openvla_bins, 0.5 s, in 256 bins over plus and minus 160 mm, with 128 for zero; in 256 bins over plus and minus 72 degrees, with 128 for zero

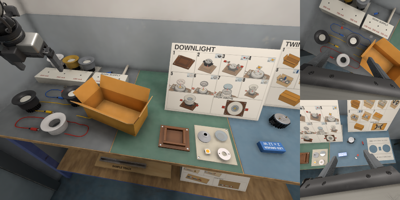R 501 -6 239, 16 18 97, 98 -10 -14, 80. L -364 -111 453, -11 40 91, 99 2 12, 110. Base. Head 6 46. Camera 1308, 0 -70 -72

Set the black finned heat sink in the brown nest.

146 143 214 96 109 72 185 128 128 128 128 128 128 255 128 128 128 128 128
